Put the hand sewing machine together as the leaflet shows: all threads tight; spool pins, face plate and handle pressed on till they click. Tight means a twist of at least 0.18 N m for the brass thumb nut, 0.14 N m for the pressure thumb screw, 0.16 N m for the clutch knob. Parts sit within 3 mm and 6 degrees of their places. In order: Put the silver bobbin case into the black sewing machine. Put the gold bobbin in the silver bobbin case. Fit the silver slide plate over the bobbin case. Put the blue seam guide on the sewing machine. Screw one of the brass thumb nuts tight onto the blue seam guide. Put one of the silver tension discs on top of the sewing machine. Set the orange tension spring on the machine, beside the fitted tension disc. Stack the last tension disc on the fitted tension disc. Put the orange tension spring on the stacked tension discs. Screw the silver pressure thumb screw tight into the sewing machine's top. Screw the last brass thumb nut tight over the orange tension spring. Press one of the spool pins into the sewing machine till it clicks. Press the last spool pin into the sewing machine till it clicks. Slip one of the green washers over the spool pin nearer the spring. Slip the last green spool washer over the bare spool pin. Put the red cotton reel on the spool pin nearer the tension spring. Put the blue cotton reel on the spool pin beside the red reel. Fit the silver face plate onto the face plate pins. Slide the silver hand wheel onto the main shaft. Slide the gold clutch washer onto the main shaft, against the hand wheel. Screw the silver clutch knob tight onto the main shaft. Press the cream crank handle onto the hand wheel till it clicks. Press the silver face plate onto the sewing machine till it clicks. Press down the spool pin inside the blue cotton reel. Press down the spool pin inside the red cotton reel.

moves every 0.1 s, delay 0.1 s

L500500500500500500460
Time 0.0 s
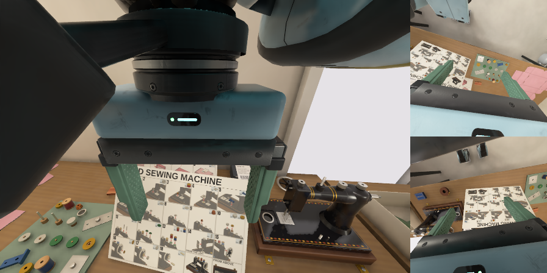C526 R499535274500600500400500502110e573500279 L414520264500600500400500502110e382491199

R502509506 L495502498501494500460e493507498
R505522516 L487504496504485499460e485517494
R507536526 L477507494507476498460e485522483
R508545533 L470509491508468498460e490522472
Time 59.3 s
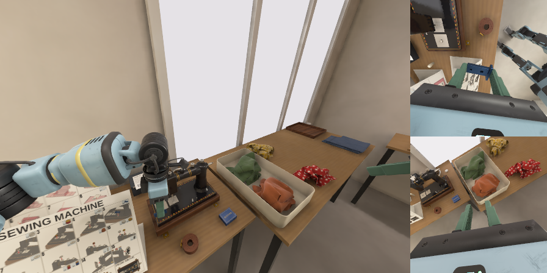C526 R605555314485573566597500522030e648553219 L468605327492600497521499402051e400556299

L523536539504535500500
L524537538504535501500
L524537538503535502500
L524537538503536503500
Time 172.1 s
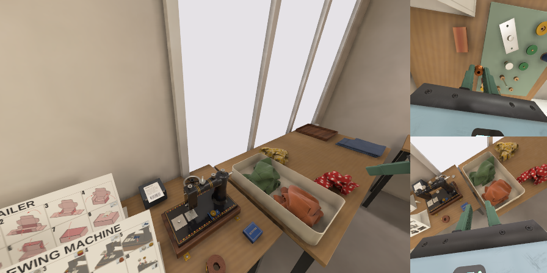C526 R605555314485573566597500522030e648553220 L318636256499600500544500410020e360554196

L530465542500512499500e495497515
L534468543500512499500e494498519
L536471542499512500500e494500521
L539473541499512500500
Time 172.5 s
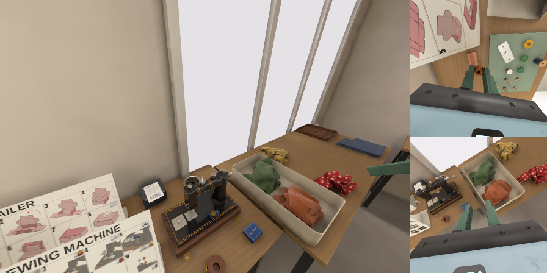C526 R605555314485573566597500522030e648553220 L334619276500600499525500403020e357552205

L541474540500512499500
L543477538500513499500
L545480538500513500500
L548482537500513500500
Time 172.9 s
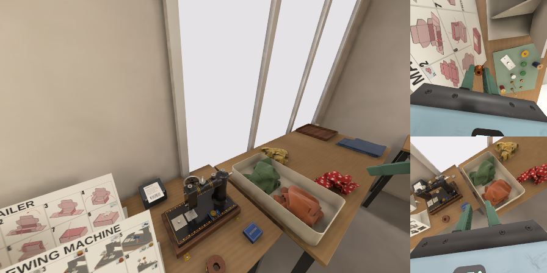C526 R605555314485573566597500522030e648553220 L353608293499600499506499400020e355552219

L549484535500514499500
L550485534500514499500
L551487533500513499500
L553489532500513500500
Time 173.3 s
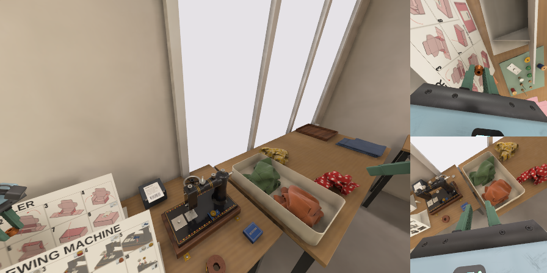C526 R605555314485573566597500522030e648553220 L375601309499600499485499401020e355552237

L554490530500514500500e510496547
L555491529500514499500
L554492528500513499500
L556495527500513500500
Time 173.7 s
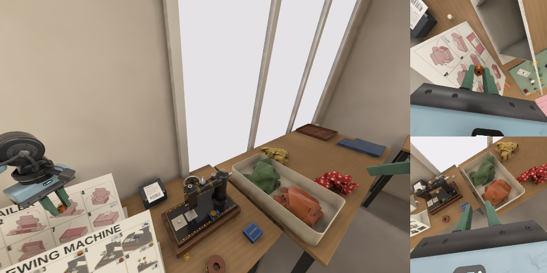C526 R605555314485573566597500522030e648553220 L399596322499600499465499406020e362551259

L557496526500513500500
L557496525501512500500
L557497524501512499500e532495543
L558497523501512499500
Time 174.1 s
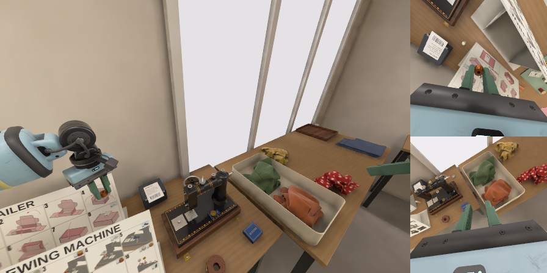C526 R605555314485573566598500522030e648553220 L424594333499600499447499415020e375550279

L559498522501511500500
L559500521500510500500
L559500521500510500500
L559499520501510499500
